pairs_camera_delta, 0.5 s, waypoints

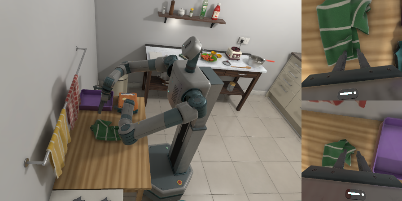R -398 76 1542, -38 80 47, -14 -55 82, 40. L -244 216 1579, -34 73 59, -13 -66 74, 40. Base. Camera 1238, 13 -75 -65

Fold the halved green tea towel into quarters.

R: position x=+0 y=+0 z=-1 | L: position x=-1 y=+3 z=+1 rotation rx=+0.1 ry=+0.0 rz=+0.1 | base forward=+0 left=+0 turn_left=+0.0
